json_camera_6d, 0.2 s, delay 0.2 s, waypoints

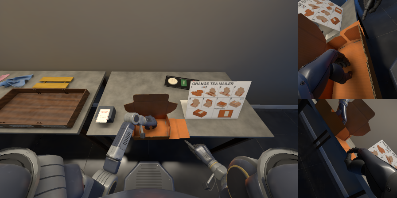R 295 335 671, -8 14 99, -52 -85 8, 0, tips 33 78 94, 29 110 121, 5 40 64, -10 38 58, -22 38 55. L 15 215 736, 0 62 78, -93 29 -23, 19, tips 15 -31 123, 21 -63 124, 4 -66 124, -12 -71 121, -28 -72 109. Base. Head 0 52. Camera 1526, 0 -62 -78
{"right": {"position": [0.295, 0.335, 0.671], "rotation": [-0.850, 0.508, -0.137, -0.521, -0.850, 0.079], "gripper": 0.000, "thumb": [0.033, 0.078, 0.094], "index": [0.029, 0.110, 0.121], "middle": [0.005, 0.040, 0.064], "ring": [-0.010, 0.038, 0.058], "little": [-0.022, 0.038, 0.055]}, "left": {"position": [0.015, 0.215, 0.736], "rotation": [0.373, 0.729, -0.574, -0.928, 0.291, -0.233], "gripper": 0.019, "thumb": [0.015, -0.031, 0.123], "index": [0.021, -0.063, 0.124], "middle": [0.004, -0.066, 0.124], "ring": [-0.012, -0.071, 0.121], "little": [-0.028, -0.072, 0.109]}, "base": [0.000, 0.000, 0.000], "head": [0.000, 0.899]}

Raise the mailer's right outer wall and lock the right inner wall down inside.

{"right": {"position": [0.301, 0.351, 0.700], "rotation": [-0.909, 0.417, -0.022, -0.416, -0.909, -0.036], "gripper": 0.000, "thumb": [0.033, 0.078, 0.094], "index": [0.029, 0.112, 0.121], "middle": [0.005, 0.040, 0.064], "ring": [-0.010, 0.038, 0.058], "little": [-0.022, 0.038, 0.055]}, "left": {"position": [0.015, 0.219, 0.741], "rotation": [0.368, 0.728, -0.579, -0.930, 0.292, -0.223], "gripper": 0.010, "thumb": [0.016, -0.037, 0.122], "index": [0.021, -0.062, 0.124], "middle": [0.004, -0.065, 0.124], "ring": [-0.012, -0.071, 0.122], "little": [-0.027, -0.072, 0.109]}, "base": [0.000, 0.000, -0.001], "head": [0.000, 0.899]}
